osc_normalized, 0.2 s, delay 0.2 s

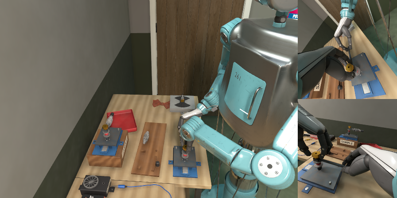R 294 -125 86, 34 48 -81, 89 -43 12, 3, tips 15 38 124, 23 57 125, 6 55 127. L 336 -21 107, 0 1 -100, 9 100 1, 31, tips 15 -24 125, 24 -70 126, 6 -69 126. Base. Camera 657 649 825, -20 -82 -53, -97 25 -3

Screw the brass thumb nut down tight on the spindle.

[0.000, 0.000, 0.000, 0.000, 0.000, 0.000, 0.99, 0.000, 0.000, 0.000, 0.000, 0.000, 0.000, 0.000, 0.000, 0.000, 0.000, -0.002, 0.003, -0.005, -0.001, 0.625, 0.36, 0.000, 0.000, 0.000, 0.000, 0.000, 0.000, 0.000, -0.006, 0.000, 0.000, 0.000, 0.000]
